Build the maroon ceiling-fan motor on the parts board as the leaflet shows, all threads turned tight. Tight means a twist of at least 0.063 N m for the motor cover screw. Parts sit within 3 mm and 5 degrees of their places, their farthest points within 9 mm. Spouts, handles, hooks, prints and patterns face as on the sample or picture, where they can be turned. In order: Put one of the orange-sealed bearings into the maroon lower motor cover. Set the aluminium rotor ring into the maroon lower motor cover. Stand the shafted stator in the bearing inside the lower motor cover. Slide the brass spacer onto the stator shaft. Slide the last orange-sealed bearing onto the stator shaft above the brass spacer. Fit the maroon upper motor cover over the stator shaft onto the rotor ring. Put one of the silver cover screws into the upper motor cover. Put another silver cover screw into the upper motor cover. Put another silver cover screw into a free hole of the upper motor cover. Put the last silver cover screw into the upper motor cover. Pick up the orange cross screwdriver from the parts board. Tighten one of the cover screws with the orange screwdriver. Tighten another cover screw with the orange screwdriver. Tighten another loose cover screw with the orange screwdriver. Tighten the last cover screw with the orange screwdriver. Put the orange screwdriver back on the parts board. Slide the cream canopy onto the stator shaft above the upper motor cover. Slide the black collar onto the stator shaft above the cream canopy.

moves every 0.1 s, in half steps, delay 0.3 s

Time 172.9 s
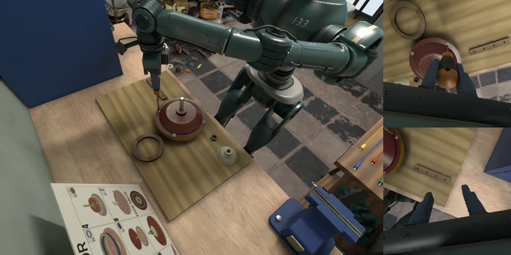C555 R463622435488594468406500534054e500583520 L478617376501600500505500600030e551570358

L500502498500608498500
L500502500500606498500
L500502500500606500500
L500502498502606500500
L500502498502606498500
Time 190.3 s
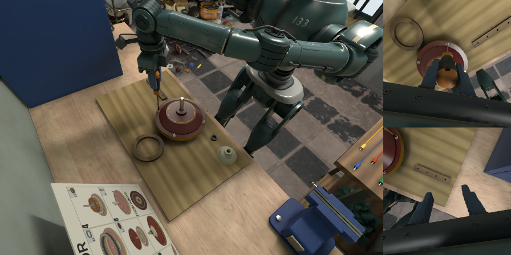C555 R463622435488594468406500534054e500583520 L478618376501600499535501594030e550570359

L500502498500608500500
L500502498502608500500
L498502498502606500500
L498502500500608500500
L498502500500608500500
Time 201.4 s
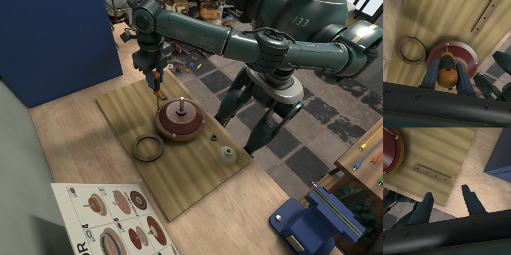C555 R463622435488594468406500534054e500583520 L478618376501600499570500571030e550571359

L498500500500596500500
L498500500502592500500
L500500500502570502500
L500500500500546502500
L498500500500482500500
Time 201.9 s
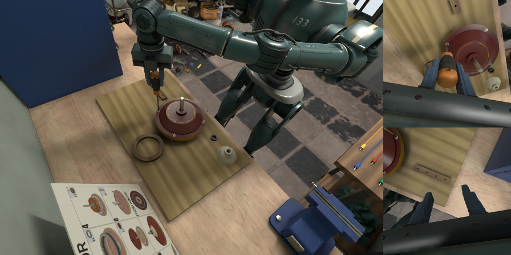C555 R463622435488594468406500534054e500583520 L478618376500600498599500486030e550572358

L498500500
hold
hold
hold
L500500500500512500500
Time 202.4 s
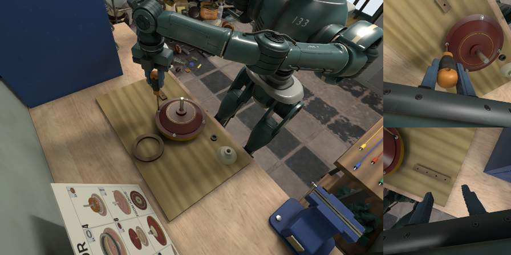C555 R463623435488594468406500534054e500583520 L478618376500600498594499467030e550572358

L500500500500524500500
L500500500500526500500
L500500500500524500500
L500500500500522500500
L500500500500520500500
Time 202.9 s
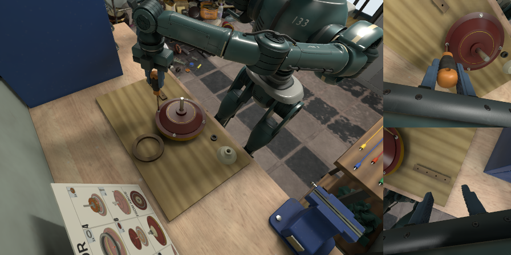C555 R463622435488594468406500534054e500583520 L478618376500600498591500458030e551572357

L500500500500498500500
hold
hold
hold
hold
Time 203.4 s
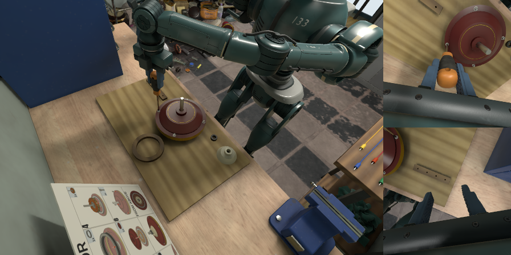C555 R463622435488594468406500534054e500583520 L478618376500600499584500446030e551572357

L500490500500496500500
L500482500500484500500
L500482496500444500500
L501486490498406500500
L500488484498390500500
L500490478498386500500
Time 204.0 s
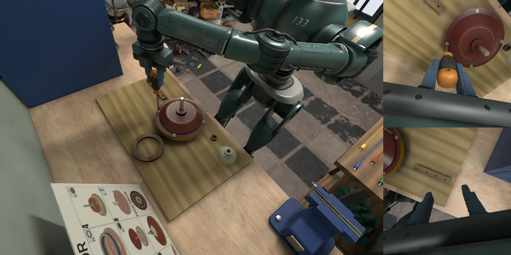C555 R463622435488594468406500534054e500583520 L478616376500600499588500452030e551571358

L505490472498386500500
L507490467498386500500
L510492463500386500500
L512494463500386500500
L516494463498386500500
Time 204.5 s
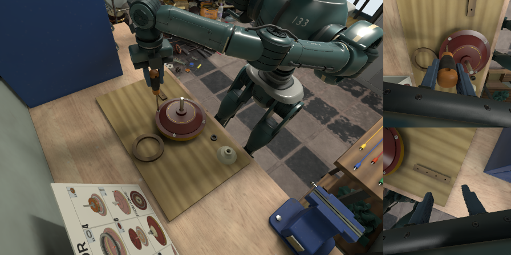C555 R463623435488594468406500534054e500583520 L478613371501600498587500549030e551569358

L520496464498386500500
L522498462498386500500
L524500464498384500500
L527502468498386500500
L529504471500386500500
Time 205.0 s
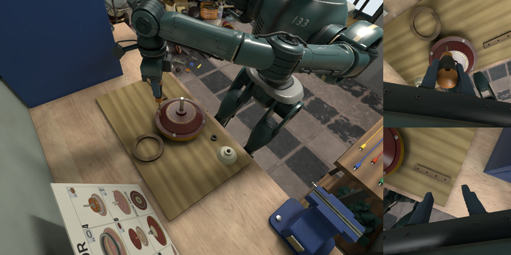C555 R463622435488594468406500534054e500583520 L482611361502600500497500600030e555568348

L529504475500386500500
L526506478500386498500
L524508484500384498500
L521508488498384500500
L515508491498386500500
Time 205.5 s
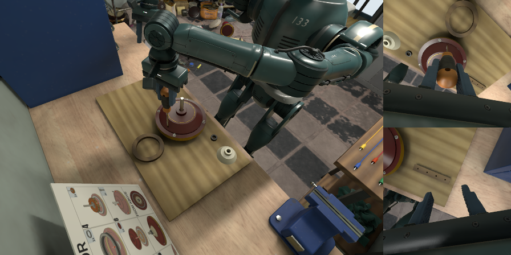C555 R463622435488594468406500534054e500583520 L490612352501600501410500543030e562566334

L511508495500392500500
L504508496500422498500
L500506500500456500500
L500502502500482500500
L502500500500496500500
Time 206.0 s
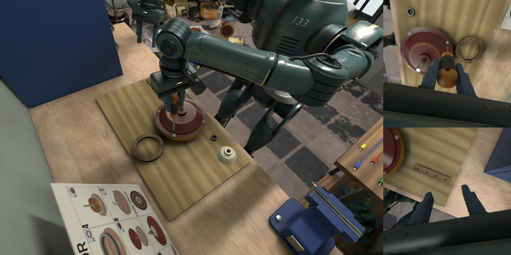C555 R463622435488594468406500534054e500583520 L495614349499600501420500440030e568565327

L500498500
hold
L500500500
L500504498
L498506498
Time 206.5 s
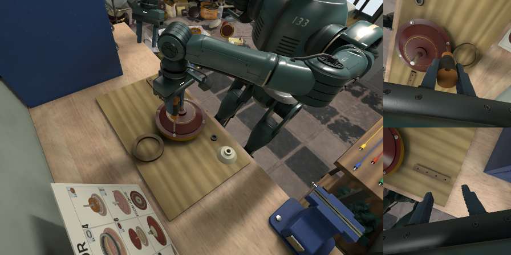C555 R463622435488594468406500534054e500583520 L495615348499600501434500425030e568565327

L498508498
L500508500500506500500
L500506500500544500500
L500502500500582500500
L500502500500598502500
